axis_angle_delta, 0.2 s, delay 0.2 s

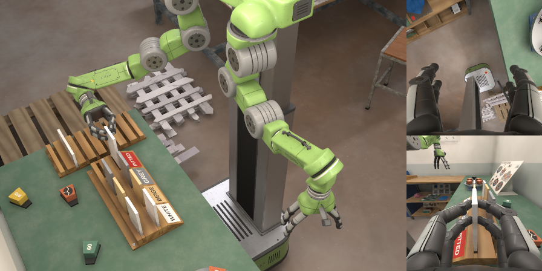R 456 -112 174, 1 99 -13, 100 -1 1, 3, tips 18 -8 146, 18 11 146, -18 10 146, -18 -8 146. L 135 578 217, 0 0 -100, 91 -41 0, 126, tips 18 74 147, 18 -74 147, -18 -74 147, -18 74 147. Base. Camera 776 1119 1447, -34 -59 -73, -85 53 -4

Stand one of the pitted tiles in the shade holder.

right position: 0.0 -0.1 -0.8; rotation: 0.49 -0.84 -0.24 0.7; gripper: 0.0; thumb: 0.0 2.4 -1.4; index: 0.0 -3.4 -2.1; middle: 0.0 -3.6 -2.4; ring: 0.0 3.4 -2.1
left position: 0.0 0.0 0.0
